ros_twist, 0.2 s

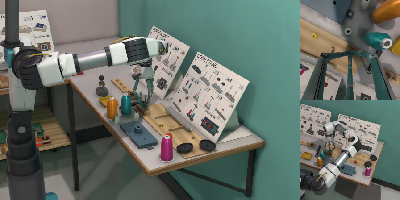R 592 14 50, 0 0 -100, -2 100 0, 4, tips 0 -9 199, 7 4 199, -7 4 199. Base. Camera -185 -1948 1037, 34 84 -41, 93 -38 0

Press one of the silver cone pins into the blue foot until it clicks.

twist: {linear: {x: 0.002, y: 0.003, z: 0.038}, angular: {x: 0.00, y: 0.00, z: 0.00}}
gripper: {position: 0.000}
thumb: {thumb_x: 0.000, thumb_y: 0.000, thumb_z: 0.000}
index: {index_x: 0.000, index_y: 0.000, index_z: 0.000}
middle: {middle_x: 0.000, middle_y: 0.000, middle_z: 0.000}
cmd_vel: {linear: {x: 0.000, y: 0.000}, angular: {z: 0.00}}
